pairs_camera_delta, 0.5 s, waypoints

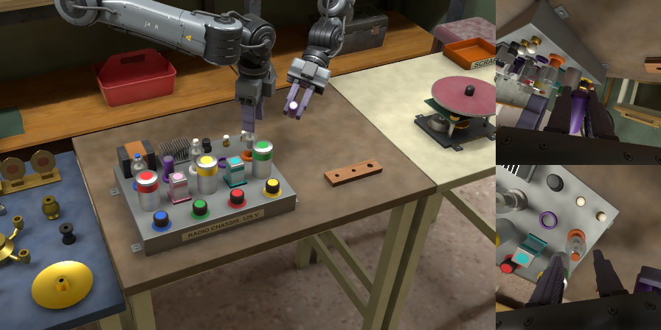R 11 -101 1252, -1 77 64, 36 -60 72, 42. L 108 -128 1324, -40 89 -22, 92 38 -13, 21. Base. Camera 880, 2 -77 -64

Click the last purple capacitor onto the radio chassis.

R: position x=+51 y=-30 z=-21 rotation rx=-0.1 ry=+3.9 rz=+3.8 | L: position x=-4 y=+28 z=-68 rotation rx=-30.7 ry=+1.7 rz=+4.0 grip=-20 | base forward=+0 left=+0 turn_left=+0.0
